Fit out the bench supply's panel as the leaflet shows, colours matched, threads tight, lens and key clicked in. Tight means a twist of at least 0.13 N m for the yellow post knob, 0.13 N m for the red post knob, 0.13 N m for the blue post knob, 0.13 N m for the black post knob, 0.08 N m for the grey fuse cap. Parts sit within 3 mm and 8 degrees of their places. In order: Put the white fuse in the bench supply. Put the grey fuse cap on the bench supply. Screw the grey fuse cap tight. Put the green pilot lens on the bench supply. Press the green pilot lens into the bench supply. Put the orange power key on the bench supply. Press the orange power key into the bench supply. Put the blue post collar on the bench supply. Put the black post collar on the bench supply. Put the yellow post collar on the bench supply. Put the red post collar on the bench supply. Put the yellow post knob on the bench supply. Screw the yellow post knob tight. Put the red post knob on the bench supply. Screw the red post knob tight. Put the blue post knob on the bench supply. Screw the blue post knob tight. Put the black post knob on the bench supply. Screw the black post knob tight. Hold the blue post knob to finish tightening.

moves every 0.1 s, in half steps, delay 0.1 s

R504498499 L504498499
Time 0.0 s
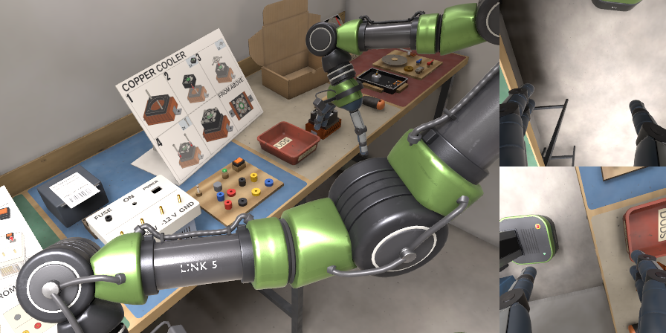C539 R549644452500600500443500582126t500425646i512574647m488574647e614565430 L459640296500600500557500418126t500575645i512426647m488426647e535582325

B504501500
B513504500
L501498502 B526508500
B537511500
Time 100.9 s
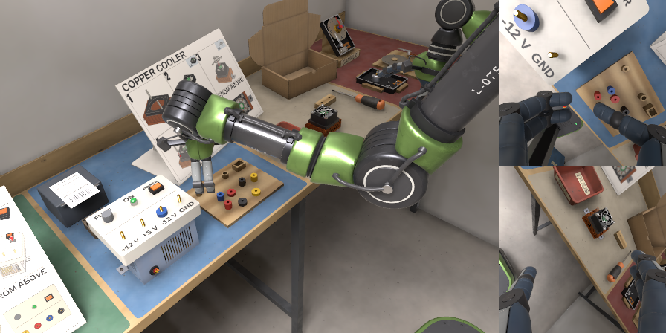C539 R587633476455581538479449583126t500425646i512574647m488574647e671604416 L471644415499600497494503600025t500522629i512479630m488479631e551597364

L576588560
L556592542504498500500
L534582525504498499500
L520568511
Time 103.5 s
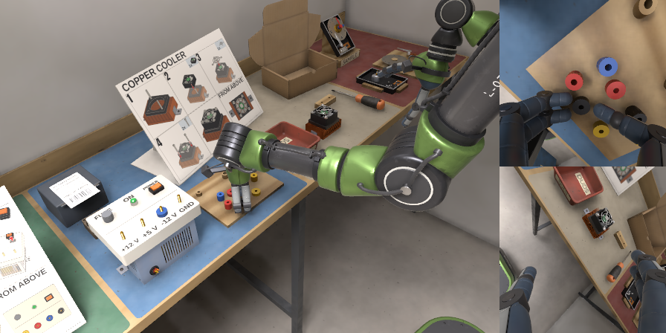C539 R587633476455581538479449583126t500425646i512574647m488574647e671604416 L485673427500600500492500600025t500522629i512479630m488479631e559600365

hold
hold
Lt500497501i500504500m500504500
Lt500496501i500505500m500505500
Lm500505500
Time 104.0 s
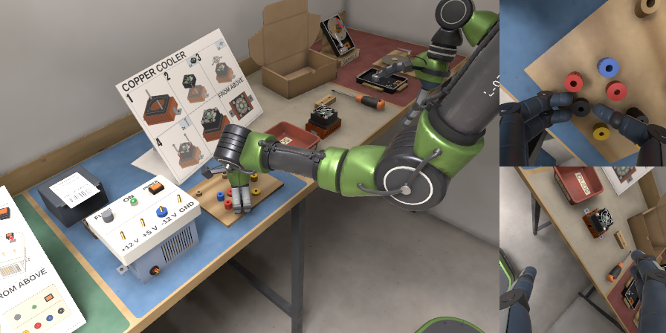C539 R587633476455581538479449583126t500425646i512574647m488574647e671604416 L485674427500600500492500600021t500520629i512482630m488482631e559599365

Lt500495500i500505500m500505500
Lt500495500i500505500m500505500
Lt500501500i500505500m500499500
Lt500499499i500500499m500501499
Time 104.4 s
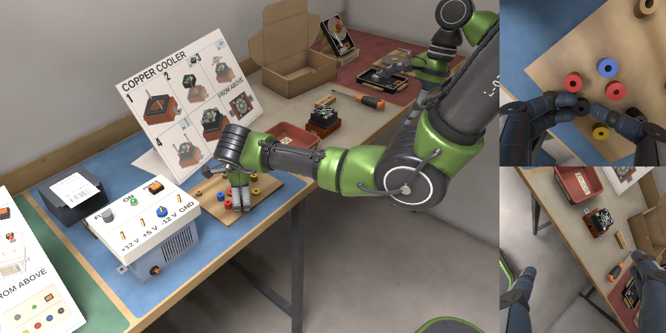C539 R587633476455581538479449583126t500425646i512574647m488574647e671604416 L485673427500600500492500600015t500517630i512486631m488484631e559599365

Lt500497498i500501499m500503498
Lt500494497i500502498m500505498
hold
L502498499
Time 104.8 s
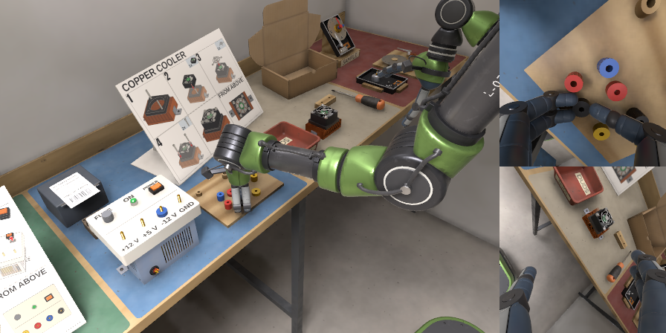C539 R587633476455581538479449583126t500425646i512574647m488574647e671604416 L485674427500600500492500600014t500516629i512486630m488484631e559599365

L502492499
L502480499
L502464499t500497499i500501499m500504498
L502446499
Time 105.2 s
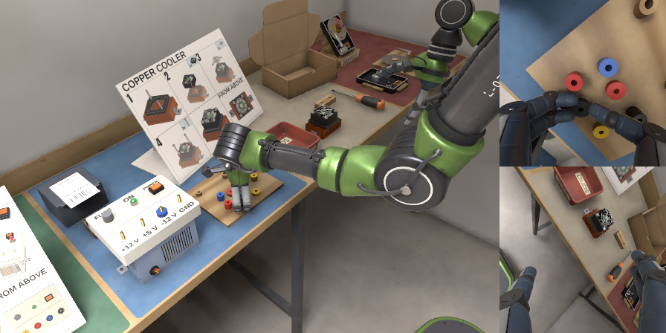C539 R587633476455581538479449583126t500425646i512574647m488574647e671604416 L485673427500600500492500600014t500516629i512486630m488484631e559600365

L499424496498498501500
L493408492
L480394482496500500500
L465390471496500500500i500502500
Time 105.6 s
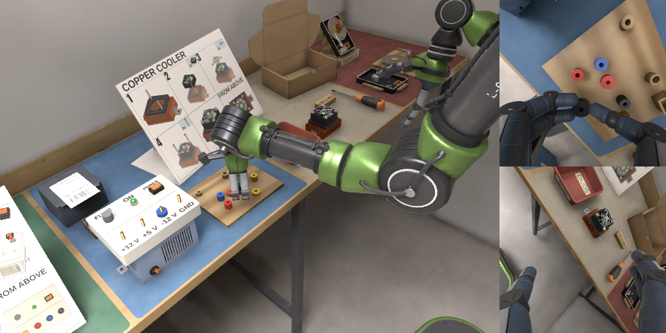C539 R587633476455581538479449583126t500425646i512574647m488574647e671604416 L485661427499600499491501600014t500516629i512486630m488484631e560600364

L447396459496500500500m500505498
L433408445496500500500t500496498
L420426435495500498500i500502499
L413440427496500500500t500497499i500501499m500504498
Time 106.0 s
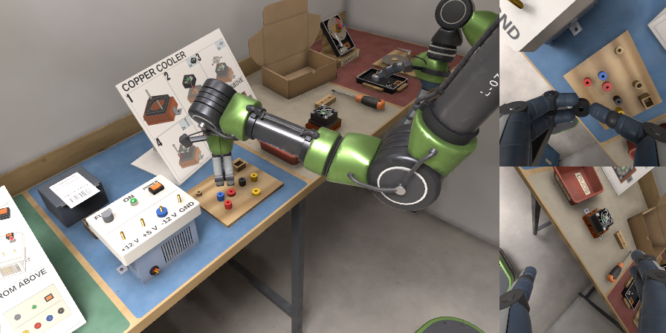C539 R587633476455581538479449583126t500425646i512574647m488574647e671604416 L476646420500600497491503600014t500516629i512486630m488484631e556599365

L410458426496500500500
L413470429496500500500
L423482438496500500500
L438488447496500500500
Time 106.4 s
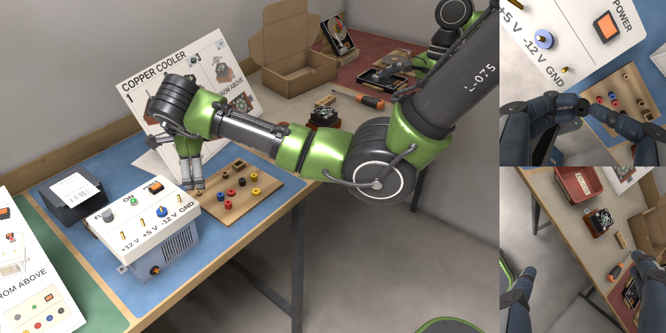C539 R587633476455581538479449583126t500425646i512574647m488574647e671604416 L461639408500600495491505599014t500516629i512486630m488484631e543593364

L456494461496500500500
L472496474
L486498486496500501500
hold
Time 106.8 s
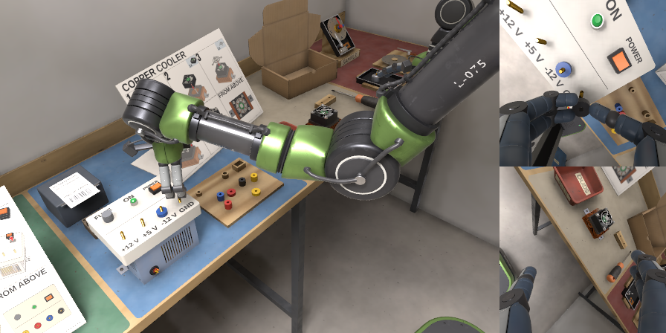C539 R587633476455581538479449583126t500425646i512574647m488574647e671604416 L454639403501600493491507599014t500516629i512486630m488484631e538591364

hold
L502500499
hold
hold
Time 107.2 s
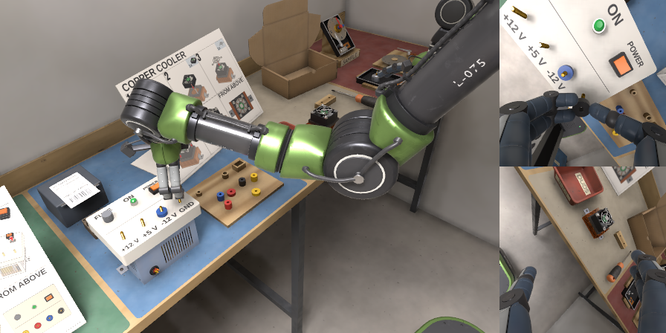C539 R587633476455581538479449583126t500425646i512574647m488574647e671604416 L454639403500600492491508599014t500516629i512486630m488484631e538591364

hold
hold
hold
hold
L506496500
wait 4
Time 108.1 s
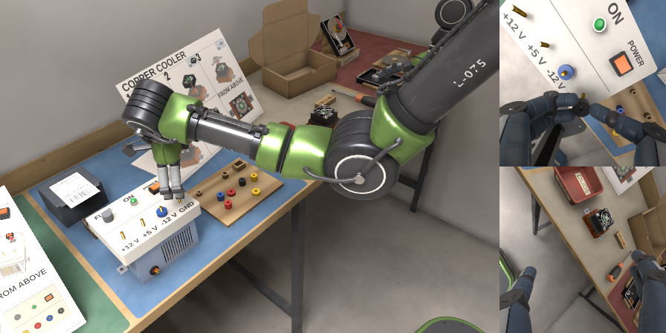C539 R587633476455581538479449583126t500425646i512574647m488574647e671604416 L454639403500600492491508599014t500516629i512486630m488484631e538591364

L502500499504500499500
L502502499512500497500
L501504497514500497500
L501508497
L504508499
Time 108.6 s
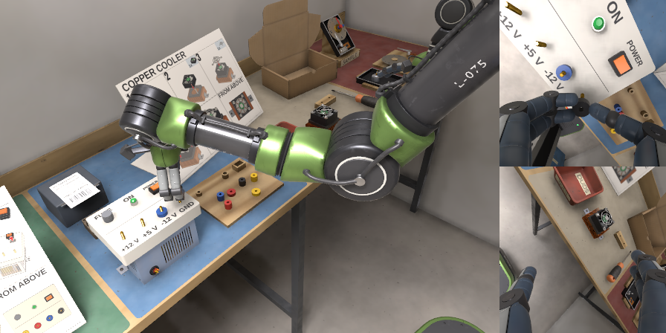C539 R587633476455581538479449583126t500425646i512574647m488574647e671604416 L454640403502600498492503600014t500516629i512486630m488484631e538591363

L504508499
L504508499
L502508499
L502508499
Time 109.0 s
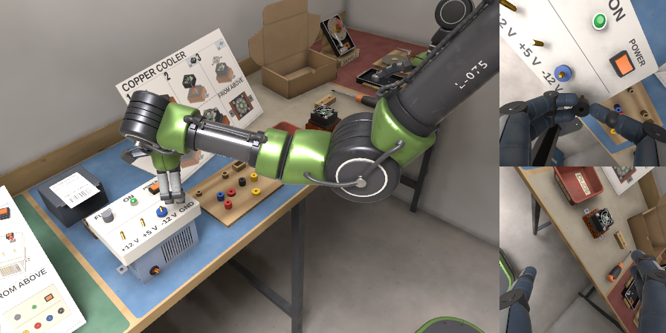C539 R587633476455581538479449583126t500425646i512574647m488574647e671604416 L454641403502600498492502600014t500516629i512486630m488484631e538591362

L502508499
L502510499
L504512500
L504512500
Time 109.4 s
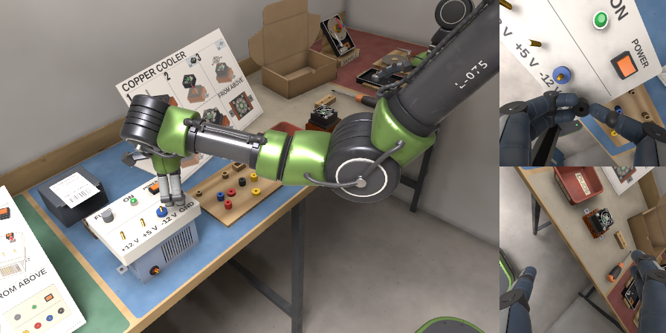C539 R587633476455581538479449583126t500425646i512574647m488574647e671604416 L454643403502600498492502600014t500516629i512486630m488484631e538591362

L504512500
L502512499
L502512499
L502510499
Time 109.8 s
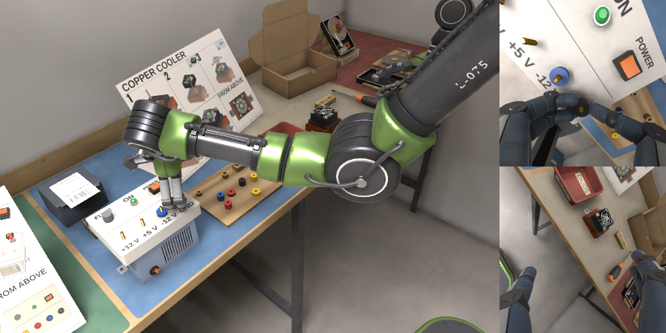C539 R587633476455581538479449583126t500425646i512574647m488574647e671604416 L454646403502600498492502600014t500516629i512486630m488484631e538591362

hold
hold
hold
hold
Lt500499500i500501500m500503499
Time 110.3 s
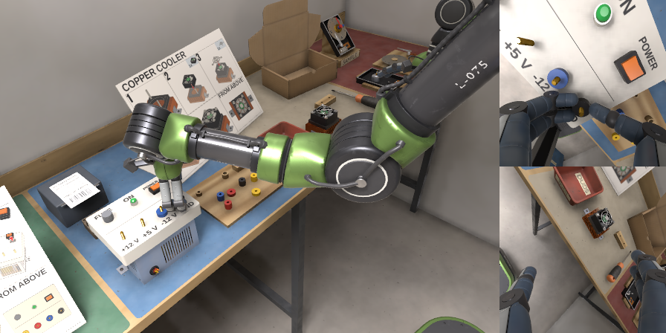C539 R587633476455581538479449583126t500425646i512574647m488574647e671604416 L454646403502600498492502600014t500516629i512486630m488484631e538591362

Lt500500499i500501500m500501500
Lt500502500i500498500m500498500
Lt500503500i500497500m500497500
Lt500504500i500495500m500495500
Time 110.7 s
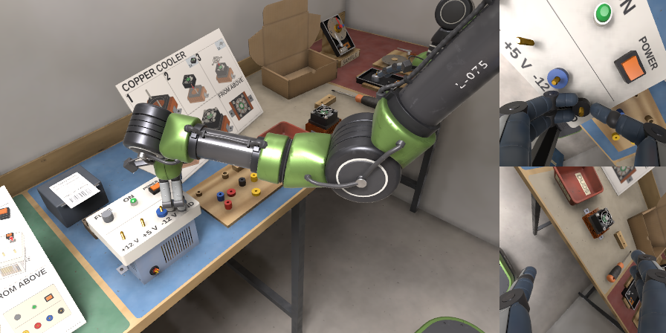C539 R587633476455581538479449583126t500425646i512574647m488574647e671604416 L454646403502600498492502600018t500518629i512485630m488482631e538591362

hold
Li500496500
Lt500501500
L504494499
L504488499
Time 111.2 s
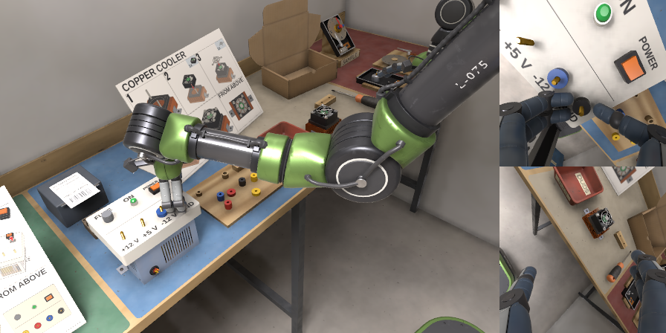C539 R587633476455581538479449583126t500425646i512574647m488574647e671604416 L454646403502600498492502600025t500521629i512480630m488479631e538591362

L504476499m500500499
L502460499
L515458509500502500500
L535468527500506500500
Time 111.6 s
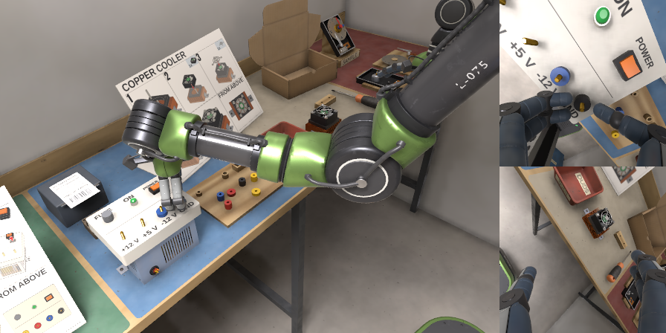C539 R587633476455581538479449583126t500425646i512574647m488574647e671604416 L454643403502600498492502600025t500522629i512480630m488479630e538591362

L562486548500512500500
L585498567503518501500
L603508579503522501500
L613514588503524501500
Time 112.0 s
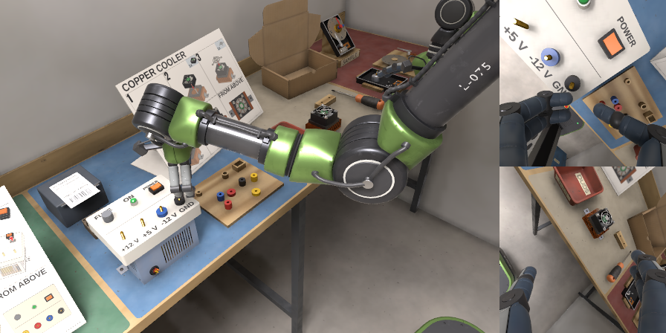C539 R587633476455581538479449583126t500425646i512574647m488574647e671604416 L463641410501600499498501600025t500522629i512480630m488479630e545594364

L616526589501526502500
L614538590501526502500
L609554583502526499500
L600572578502524499500
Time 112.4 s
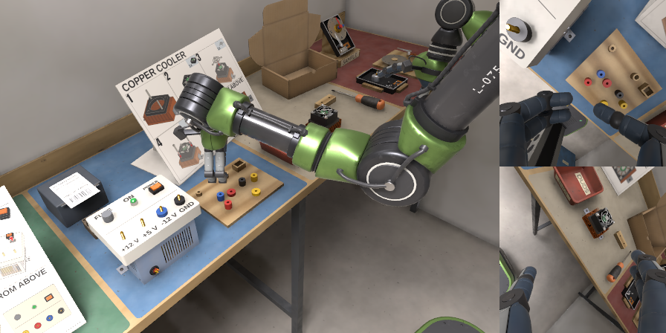C539 R587633476455581538479449583126t500425646i512574647m488574647e671604416 L478644422500600499510501599025t500522629i512480630m488479630e553597366

L584584563502524499500
L562592548503524501500
L540584529503524501500
L524572516503520501500
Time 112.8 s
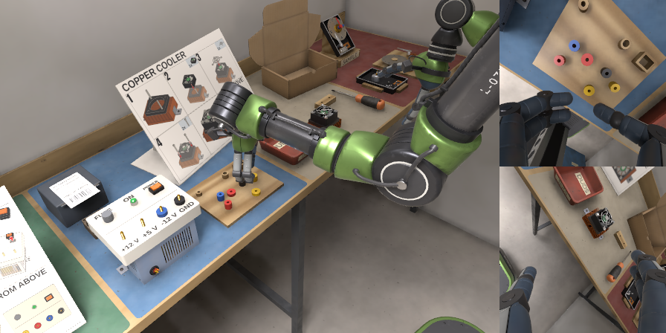C539 R587633476455581538479449583126t500425646i512574647m488574647e671604416 L493658434500600499525501597025t500522629i512480630m488479630e559599367

L511550506503516501500
L505528502
hold
hold
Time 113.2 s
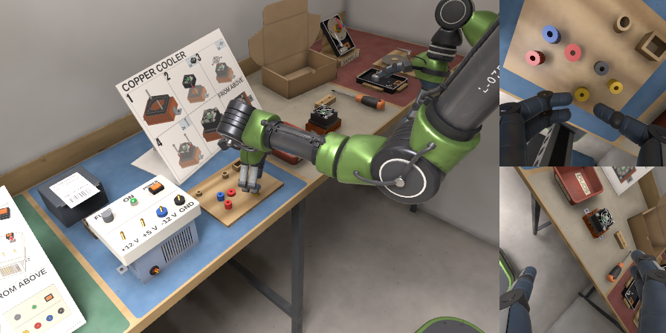C539 R587633476455581538479449583126t500425646i512574647m488574647e671604416 L495666436500600500532500595025t500522629i512480630m488479630e559599368

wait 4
L499500498
hold
hold
hold
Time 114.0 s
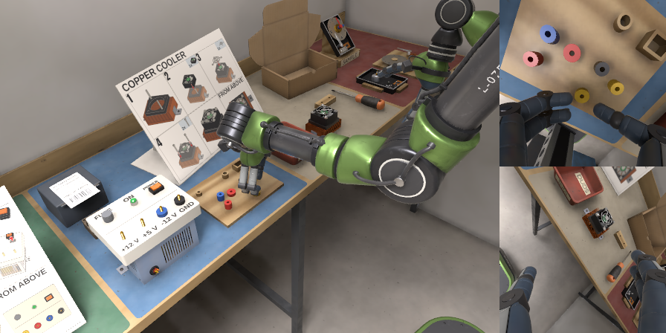C539 R587633476455581538479449583126t500425646i512574647m488574647e671604416 L494667435500600500533500594025t500522629i512480630m488479630e558599368

L502506499
L500516500
L500526500
L500530500
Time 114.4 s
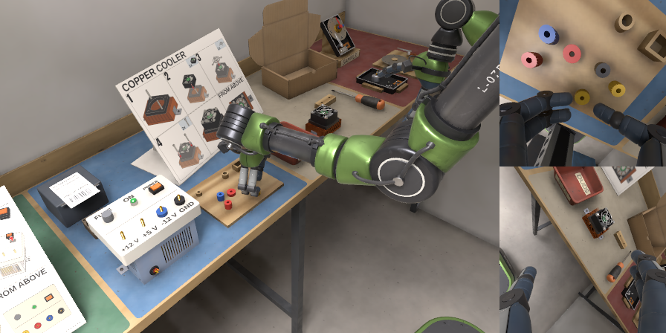C539 R587633476455581538479449583126t500425646i512574647m488574647e671604416 L494668436500600500533500594025t500522629i512480630m488479630e558599368

L502528499
L502524499
L502518499500500500500
R502498499 L502512499
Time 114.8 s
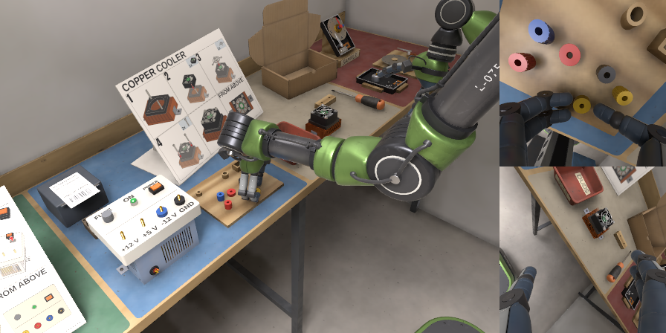C539 R587633476455581538479449583126t500425646i512574647m488574647e671604416 L494673436500600500533500594025t500522629i512480630m488479630e557598369

L502506499
hold
hold
Lt500497500i500504500m500504500
Lt500496500m500505500
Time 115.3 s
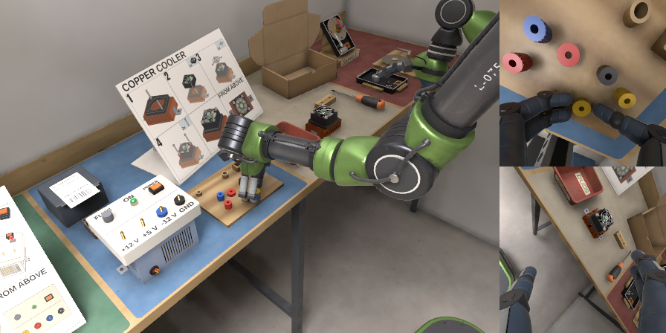C539 R587633477455581538479449583126t500425646i512574647m488574647e671604416 L494674436500600500533500594024t500521629i512480630m488479630e557598369

Li500505500
Lt500496500i500505500m500505500
Lt500496501i500505500m500505500
Lt500499501i500505500m500505500
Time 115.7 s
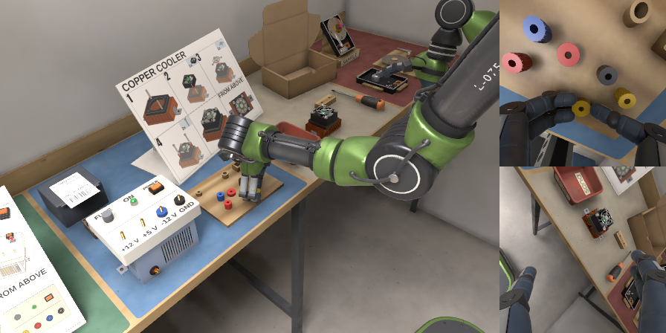C539 R587633477455581538479449583126t500425646i512574647m488574647e671604416 L494674436500600500533500594015t500517629i512485630m488484630e557598369

Li500500499m500501500
Lt500498498i500501498m500502498
Lt500496497i500502498m500503498
Lm500503498
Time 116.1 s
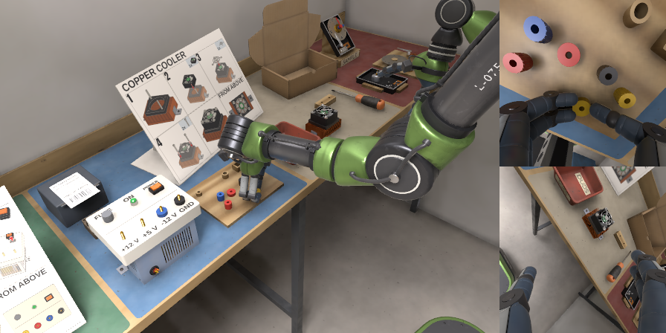C539 R587633477455581538479449583126t500425646i512574647m488574647e671604416 L494674436500600500533500594014t500517629i512486630m488485631e557598369

L502498499t500496498i500503499
L502490499m500504498
L502478499
L502458499500496500500
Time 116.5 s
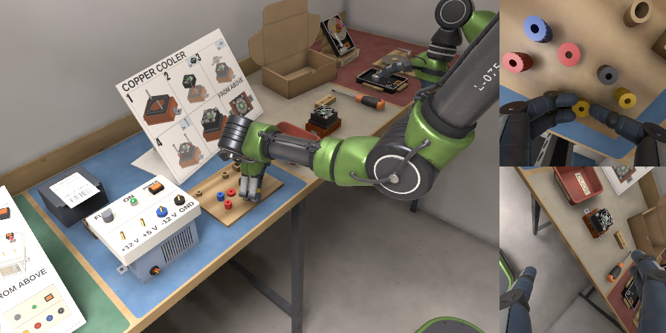C539 R587633477455581538479449583126t500425646i512574647m488574647e671604416 L494673436500600500533500594013t500516628i512486630m488485631e557598369

L499440498498492501500
L491420489498488501500
L478406477496484501500
L458400459498482501500
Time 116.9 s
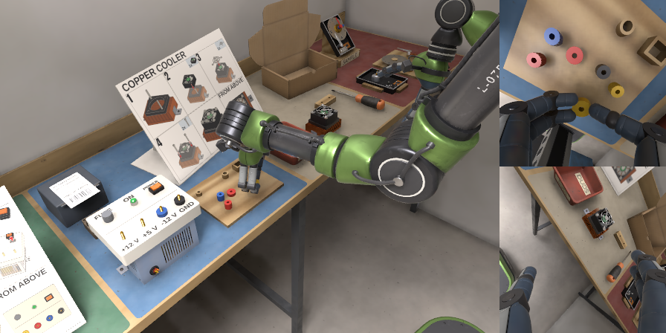C539 R587633477455581538479449583126t500425646i512574647m488574647e671604416 L493662434499600499528501596013t500516628i512486630m488485631e559599368

L438402441498482501500
L421414426497482499500
L410426415496482500500
L403442410496480500500
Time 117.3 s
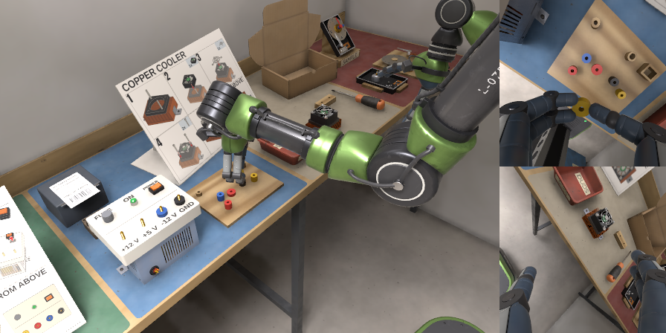C539 R587633477455581538479449583126t500425646i512574647m488574647e671604416 L484650426499600499519501598013t500516628i512486630m488485631e556598366

L398452407496480501500
L397462404496480501500
L396468402496482501500
L396474402496482501500
